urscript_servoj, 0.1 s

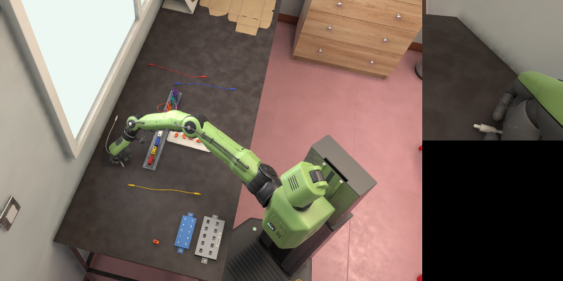R joints -50 102 46 46 122, 415 -680 7, 6 23 -97, 97 -24 0, 9, tips 17 29 106, 18 65 108, 6 43 74, -10 40 66. Torso joints 498. Base. Camera 731 223 1669, -37 -39 -84, -80 59 7
servoj([-0.8773, 1.7868, 0.8058, 0.8062, 2.1303])
rq_move(230)
set_thumb([0.017, 0.029, 0.106])
set_index([0.018, 0.065, 0.108])
set_middle([0.006, 0.043, 0.074])
set_ring([-0.010, 0.040, 0.066])
set_torso([0.498])
set_base([0.000, 0.000, 0.0000])

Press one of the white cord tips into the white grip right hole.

servoj([-0.8946, 1.7954, 0.8234, 0.7689, 2.1112])
set_thumb([0.017, 0.030, 0.107])
set_index([0.017, 0.064, 0.108])
set_base([0.000, 0.000, -0.0002])
